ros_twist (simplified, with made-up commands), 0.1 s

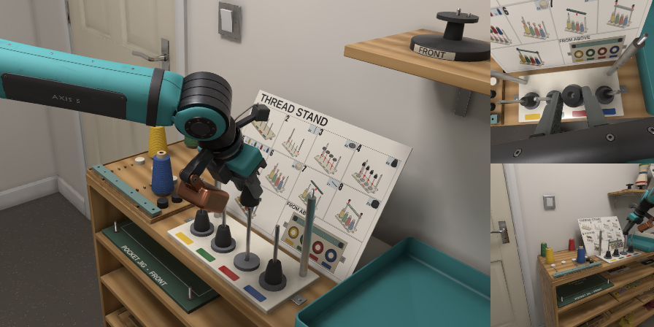R 469 -454 194, 52 -9 -85, -18 -98 0, 30. Camera -221 -841 648, 77 44 -46, 52 -86 4

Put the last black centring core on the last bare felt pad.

twist: {linear: {x: 0.000, y: 0.000, z: -0.009}, angular: {x: 0.00, y: 0.00, z: 0.00}}
gripper: {position: 0.024}
